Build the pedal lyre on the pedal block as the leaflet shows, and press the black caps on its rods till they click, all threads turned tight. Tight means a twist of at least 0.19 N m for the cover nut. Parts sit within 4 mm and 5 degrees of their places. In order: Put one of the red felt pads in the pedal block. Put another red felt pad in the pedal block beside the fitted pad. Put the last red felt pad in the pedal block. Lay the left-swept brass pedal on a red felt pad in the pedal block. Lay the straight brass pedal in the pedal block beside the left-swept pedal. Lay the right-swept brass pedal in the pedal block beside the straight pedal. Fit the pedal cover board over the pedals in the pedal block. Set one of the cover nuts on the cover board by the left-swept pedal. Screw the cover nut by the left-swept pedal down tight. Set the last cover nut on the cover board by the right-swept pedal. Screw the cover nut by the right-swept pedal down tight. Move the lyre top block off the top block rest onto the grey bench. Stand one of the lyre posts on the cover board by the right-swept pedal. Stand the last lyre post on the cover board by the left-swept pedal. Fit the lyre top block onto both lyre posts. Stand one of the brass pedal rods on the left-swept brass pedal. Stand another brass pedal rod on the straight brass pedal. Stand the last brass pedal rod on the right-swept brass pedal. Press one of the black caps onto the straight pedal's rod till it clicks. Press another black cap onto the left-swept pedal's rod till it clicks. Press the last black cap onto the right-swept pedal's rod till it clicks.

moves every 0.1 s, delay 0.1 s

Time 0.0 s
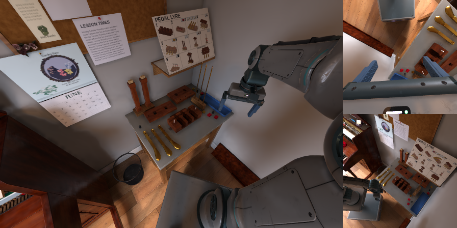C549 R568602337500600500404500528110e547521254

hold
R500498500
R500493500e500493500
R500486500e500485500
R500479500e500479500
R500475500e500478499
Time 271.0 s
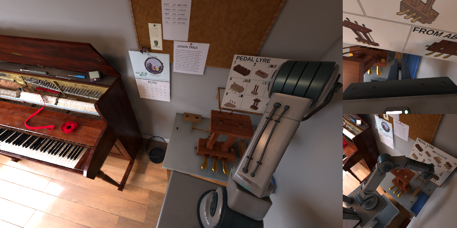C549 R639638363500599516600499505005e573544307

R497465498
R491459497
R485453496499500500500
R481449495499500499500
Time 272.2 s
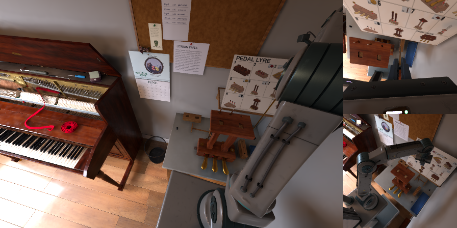C549 R622580359508599513599492506005e557528287

R481447500499499496500
R478448501500500498500
R475452502501501501500
R473463502502501506500
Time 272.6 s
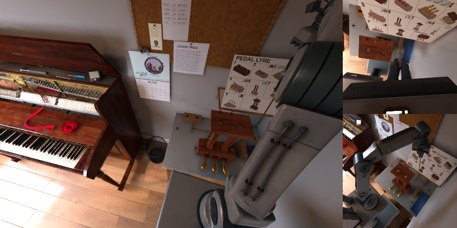C549 R613558359512599511599487507005e555528285

R473476503502501509500
R479491502501501509500
R487501502501501506500
R494504501501501504500
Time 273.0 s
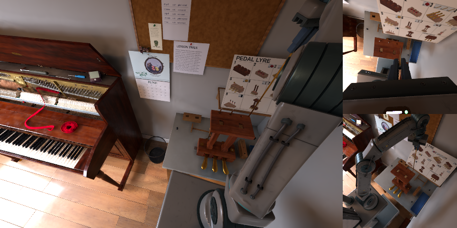C549 R603547359502599513600497505005e556528287

hold
R501500499500500500500
hold
hold
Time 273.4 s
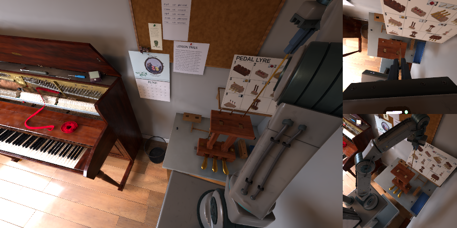C549 R601548359499599514600500505005e556528286

R501501504
R501504509
R501505511
R501505510
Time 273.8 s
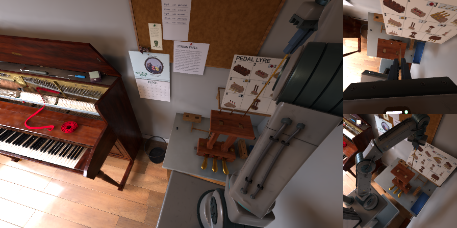C549 R602549361499599514600500505005e556529288

hold
R501501502
hold
hold
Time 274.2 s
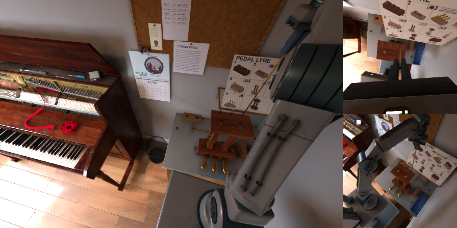C549 R602550364499599514600500505005e557530290

R500501500
R500503500
R500504499
R500505499
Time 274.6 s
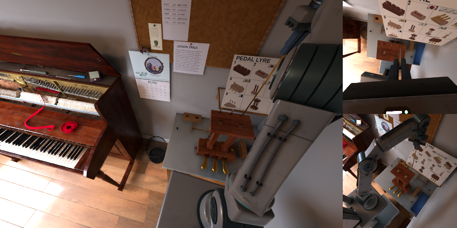C549 R602551364500599514600500505005e557530290

R500505499
R500505500
R500504500
hold
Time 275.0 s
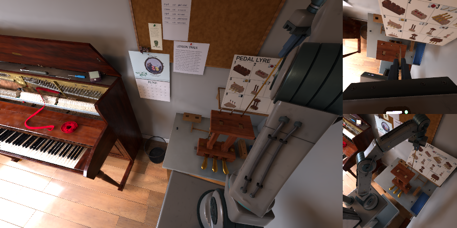C549 R602553364499599514600500505005e556529289

hold
hold
R500509500
R500520500
R500533500
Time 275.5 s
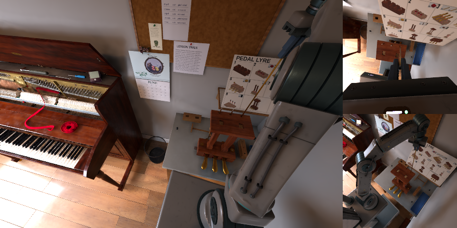C549 R602556364499599514600500505005e555528287

R500543499
R500550499
R499552499
R499553499
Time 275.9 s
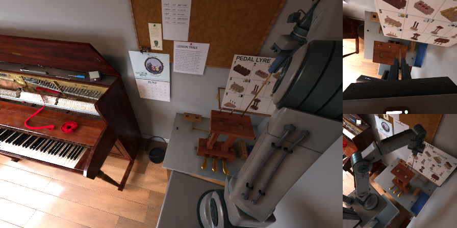C549 R602571364499599514600500505005e553527283

R499553499
R500551500
R500546500
R500535500
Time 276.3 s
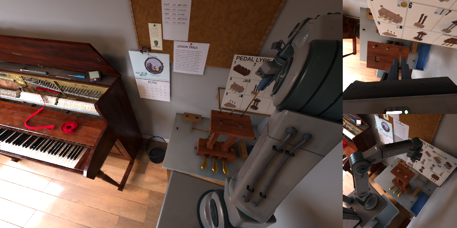C549 R602593364500599514600500505005e552526283

R500524499
R500511499
R500503500
hold
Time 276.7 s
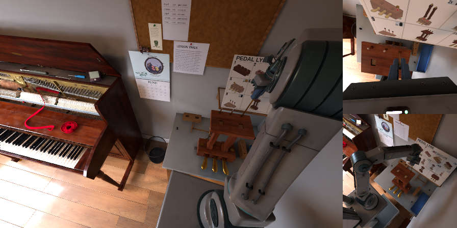C549 R602605363499599514600500505005e552527285

hold
R500508500
R500518499
R499531499
R499539500
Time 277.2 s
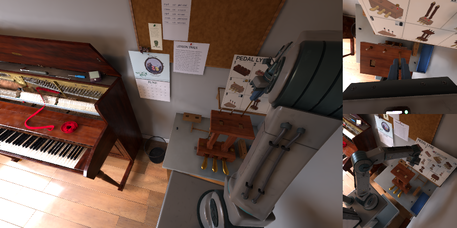C549 R602609364500599514600500505005e553528287

R500544500
R500542500
R500533500501500500500
R500522499
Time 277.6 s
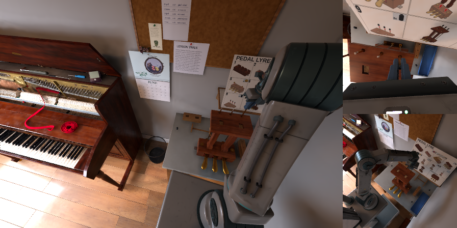C549 R602625364500599514600500505005e553530292

R500510499
hold
hold
hold
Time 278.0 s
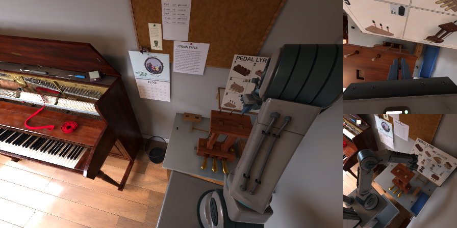C549 R602631363500599515600500505005e554531294

R500500500
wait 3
R500502500
R500504500
R500505500
R500505500
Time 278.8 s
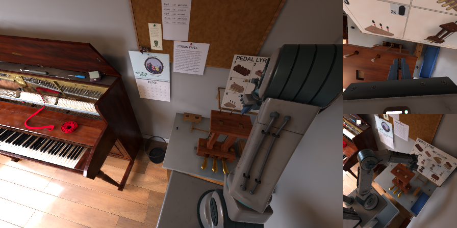C549 R602632364500599515600500505005e554531294

R500505500
R500506500
R500506500
R500505500
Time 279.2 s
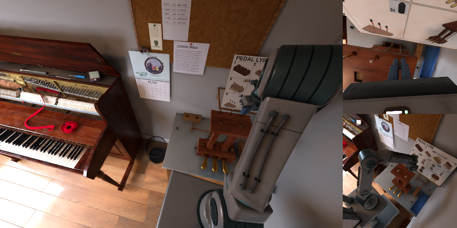C549 R602634364500599515600500505005e554532295

R500504500
R500504500
R500500500
hold
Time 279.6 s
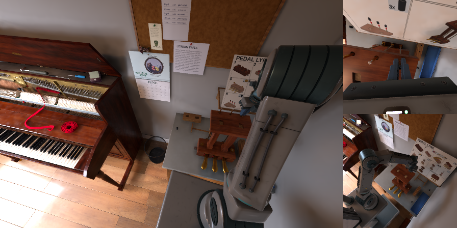C549 R602636364500599515600500505005e555532296

hold
hold
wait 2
R500500500500500500515
hold
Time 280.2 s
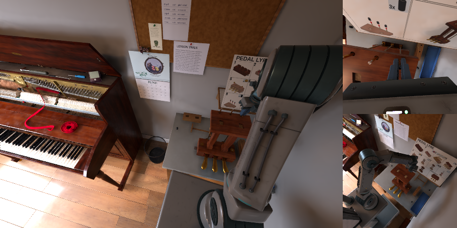C549 R602636363500599515600500505005e555532296

hold
hold
hold
hold
R500491500
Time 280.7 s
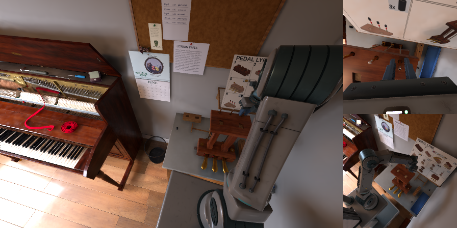C549 R602636364500599515600500505020e555532296

R500481500
R501473500
R503473497500499500500
R516483487499496500500
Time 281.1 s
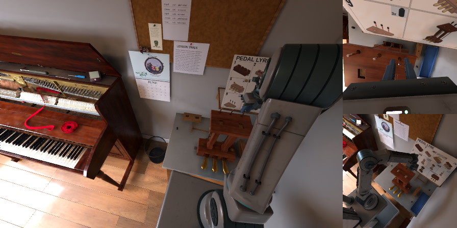C549 R602628363500599515600500505020e554531293

R529497475498492501503
R536513469498490501500
R536524468498489501500
R532533468498488500500
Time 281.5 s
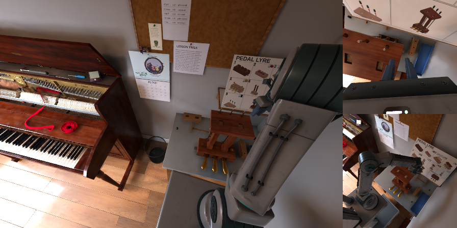C549 R613628354497599513599501516023e558530291

R529538470498488500504
R524543472498489500500
R520546474497489499500
R516548475497489499500
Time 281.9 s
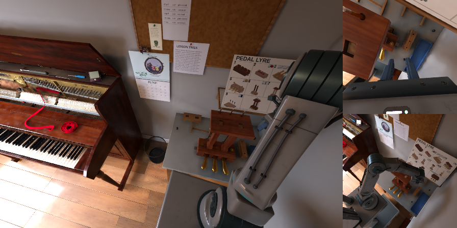C549 R625645342495599509595502532027e567534295

R514549477498489499504
R512551478498490499500
R510551479498490499500
R508552480498490499500
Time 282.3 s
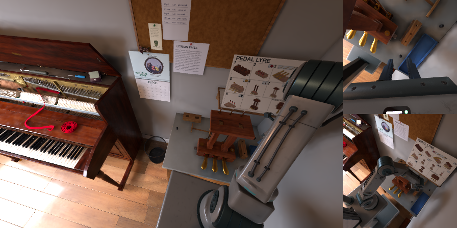C549 R631666332496600505589502546031e578541301

R508552481498490498504
R507552480499489498500
R506552480499489499500
R506552480499489499500
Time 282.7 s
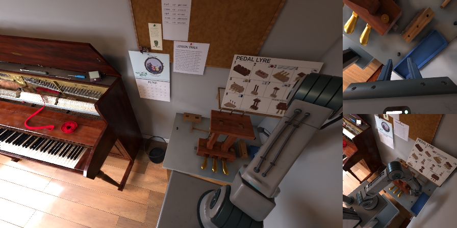C549 R634687324497600502581501559035e591552306

R506552482499489498500
R504551483500490498500
R503548484500491498500
R503537488500493499500
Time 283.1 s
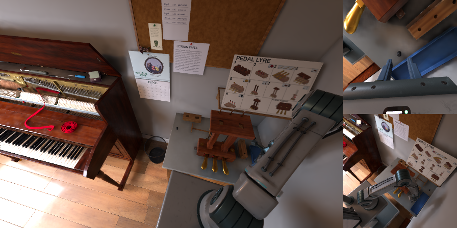C549 R636709316499600500571501570035e605566306

R502525494500496499500
R501512498
hold
R500500500500500500500
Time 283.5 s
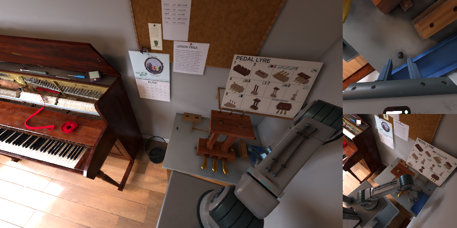C549 R637718314500600500567500574035e613575305

hold
R500501500
R500509500
R501517500
R502523500
R502524500
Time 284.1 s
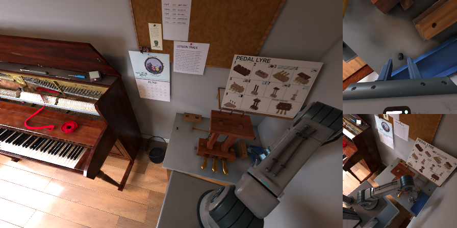C549 R637722314500600500567500574035e614578306

R500521500
R500515501
hold
R500502500
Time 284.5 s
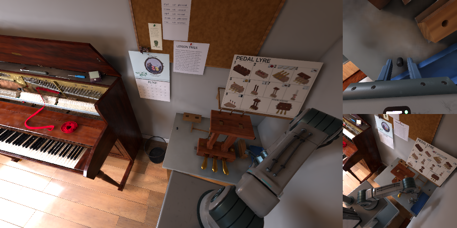C549 R637730314500600500567500574035e618586306

hold
hold
R500500500500500500465
hold
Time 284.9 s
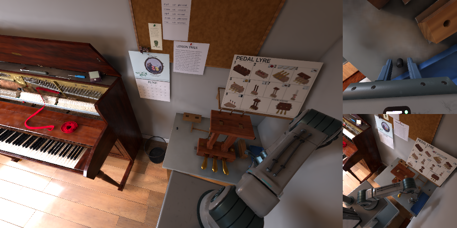C549 R637731314500600500567500574034e618586306

hold
hold
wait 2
R500491500
R500481500
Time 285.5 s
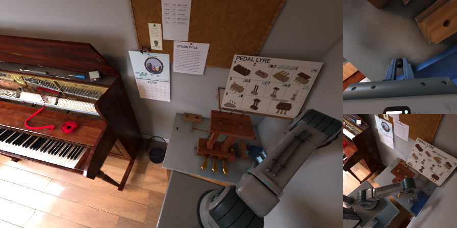C549 R637731314500600500567500574015e618586306

R500468502
R500460505
R501452509500501501500
R500448511
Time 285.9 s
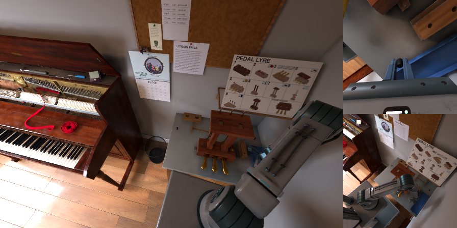C549 R637714316500600500568500574015e610572306

R499446513500502501500e470460497
R498446513e470462495
R497446513500501501500e468465495
R496446512
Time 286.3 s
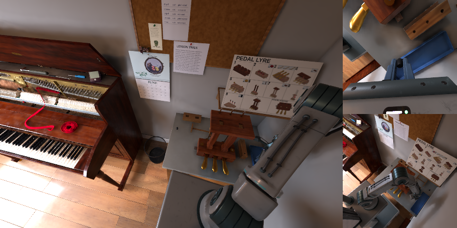C549 R637694321499600501569500572015e601560305

R494447512
R492447512
R490447512
R488447512
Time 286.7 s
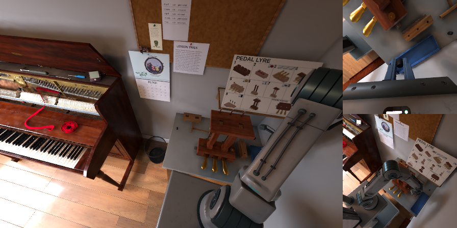C549 R634672326498600501569501572015e587546302

R485448513
R482450513500499500500
R478452515
R475455517499499499500
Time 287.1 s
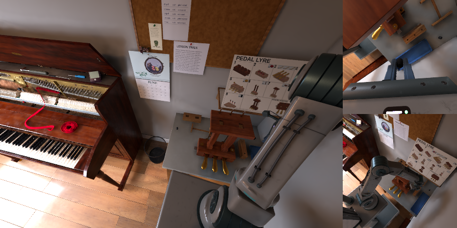C549 R627651331499600501569500573015e573536295

R471458521499499499500
R469462525
R466468528500499500500
R464473531
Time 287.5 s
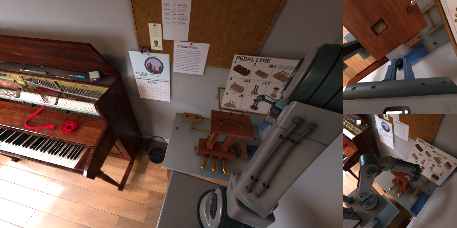C549 R615634340500600500568500573015e562530288

R462478534
R462481535500500500500
R462486535
R464491534
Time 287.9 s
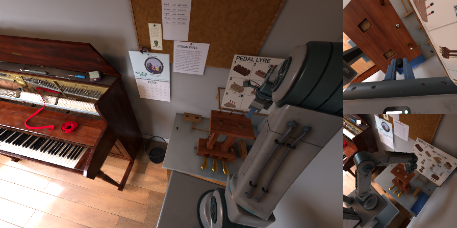C549 R599625354500600500567500574015e556528287

R472497527500500500500
R482502518
R492503508
hold
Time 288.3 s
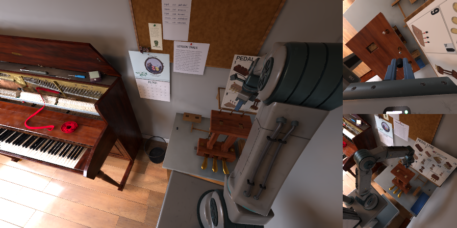C549 R589624363500600500567500574015e552530291

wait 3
R500500500
R499501501
R498502503
R497503504
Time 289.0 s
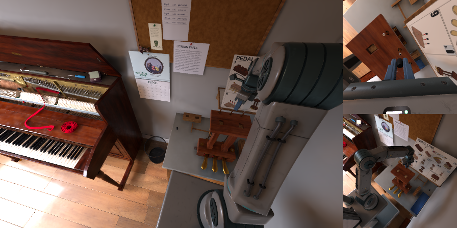C549 R588624364500600500567500574015e552530292

R497504504
R497504503
R498504503
R498504503
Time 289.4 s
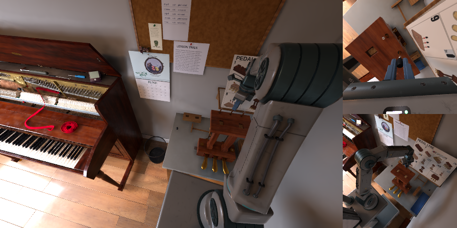C549 R587626365500600500567500574015e552531293

R499505502
R500505500
R500506499
R500506500
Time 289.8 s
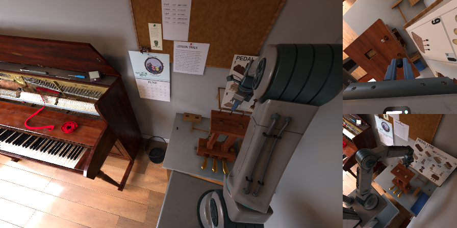C549 R587627366500600500567500574015e552531294

R500506500
R500505500
R500505500
hold
